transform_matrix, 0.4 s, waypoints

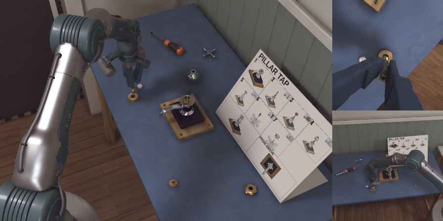R 609 348 918, 0 0 -100, -100 4 0, 12. Base. Camera -28 -489 2000, 45 46 -77, 71 -70 -1
matrix: -0.037 -0.999 -0.004 0.609 -0.999 0.037 -0.002 0.348 0.003 0.004 -1.000 0.918; gripper: 0.012
base: 0.000 0.000 0.000

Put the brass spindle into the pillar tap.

matrix: 0.497 -0.868 -0.011 0.631 -0.868 -0.497 0.002 0.284 -0.007 0.009 -1.000 0.978; gripper: 0.000
